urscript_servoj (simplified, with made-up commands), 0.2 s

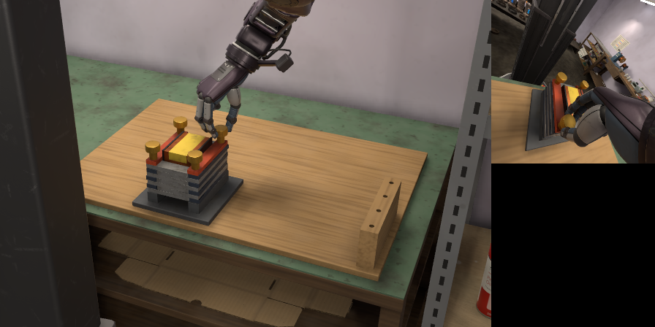R joints 51 23 -85 44 107 -73 -123, 433 -125 132, 0 0 -100, -67 74 0, 16, tips 13 23 104, 21 52 106, 5 50 105, -8 33 51, -18 33 46. Torso joints 932. Base. Camera -607 -414 700, 84 19 -51, 23 -97 1
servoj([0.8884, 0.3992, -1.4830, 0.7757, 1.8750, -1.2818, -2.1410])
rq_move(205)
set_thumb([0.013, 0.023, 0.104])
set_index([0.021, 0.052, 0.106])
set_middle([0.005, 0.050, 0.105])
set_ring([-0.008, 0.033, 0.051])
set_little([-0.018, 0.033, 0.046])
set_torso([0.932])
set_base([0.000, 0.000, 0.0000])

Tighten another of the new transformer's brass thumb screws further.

servoj([0.8684, 0.4405, -1.4582, 0.8297, 1.8850, -1.2269, -2.0567])
rq_move(253)
set_thumb([0.016, 0.057, 0.087])
set_index([0.017, 0.032, 0.097])
set_middle([0.004, 0.034, 0.096])
set_ring([-0.008, 0.033, 0.049])
set_little([-0.018, 0.033, 0.044])
